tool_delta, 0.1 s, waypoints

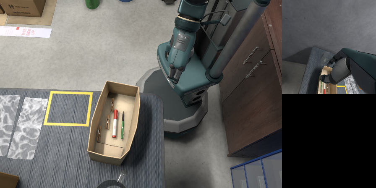R 134 578 342, 10 99 -8, -47 -3 -88, 20, tips 15 20 125, 16 68 125, 6 43 74. Camera 1745, 4 90 43, 100 -4 0

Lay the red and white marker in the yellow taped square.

R450544545496504516484t501509498i501491498m500500499
